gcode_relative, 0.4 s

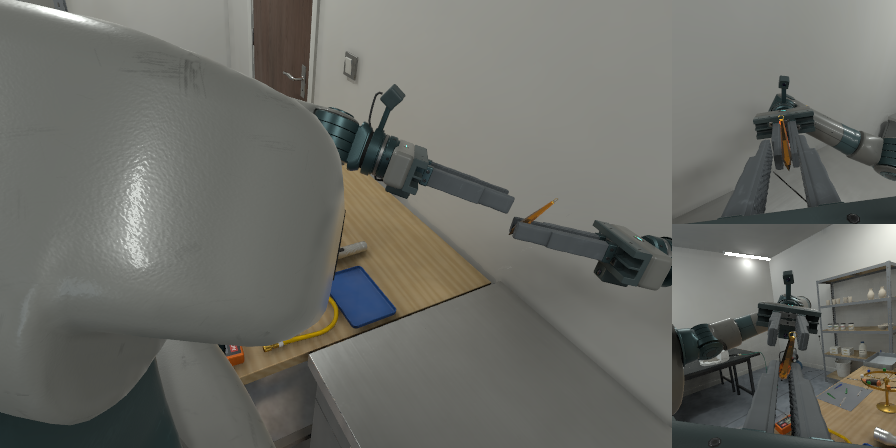R 588 156 403, -72 69 3, 66 70 -26, 13. L 564 192 440, 68 -71 -16, -66 -70 26, 30. Base. Camera 86 -100 726, 46 67 -58, 86 -51 10

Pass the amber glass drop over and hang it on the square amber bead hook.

T1 G91 G1 X-0.6 Y1.9 Z0.0 A0.0 B0.0 C0.0 S11.5
T2 G91 G1 X-0.6 Y2.0 Z0.0
M100 (base) -29.6 72.7 3.2
